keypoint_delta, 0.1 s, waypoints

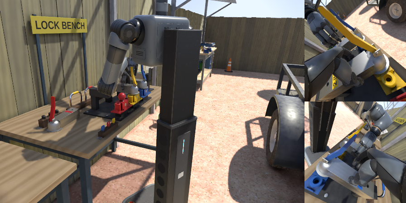R -133 372 1722, 2 100 -2, -37 -1 -93, 37, tips 17 19 124, 26 73 125, 6 73 125, -15 75 121. L -182 430 1556, 3 100 -2, -36 -1 -93, 57, tips 17 -9 124, 27 -82 125, 6 -83 125, -16 -83 121. Base. Camera 1437, 1 33 95, 100 -3 0

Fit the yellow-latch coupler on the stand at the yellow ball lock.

R499499499495500484508501519t500511500i499490500m500491500r501489500 L498494499494501482508500521t500512500i501487500m500487500r499486500 B500500500
